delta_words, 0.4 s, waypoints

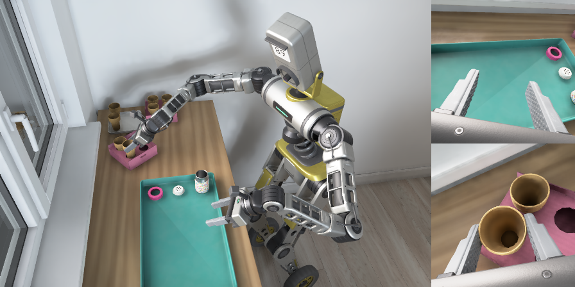R -368 1050 1213, -71 71 6, 8 0 100, 53. L -10 925 744, -81 56 19, 23 0 97, 60. Base. Camera 1147, 0 65 76, 100 0 0

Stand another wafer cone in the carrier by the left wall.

R down 24 tipaway 0 close 2 L right 0 B500500500
